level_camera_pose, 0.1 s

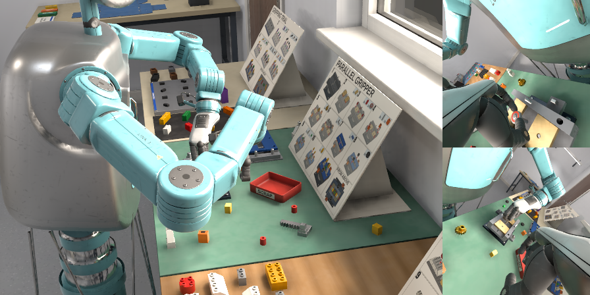R 5 639 1214, 0 100 0, -15 0 99, 27, tips 16 18 107, 16 76 108, 7 44 74. L -93 700 1388, 2 100 -2, 19 1 98, 8, tips 18 -30 107, 18 -62 108, 6 -44 67. Base. Camera 773, -3 42 91, 100 6 0
R501660554500600500485500599027t500500500i500500500m500500500 L477675597502600498519501598008t500500500i500500500m500500500 B500500500

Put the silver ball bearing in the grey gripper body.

L477678597503600498519501598005t500499499i500504498
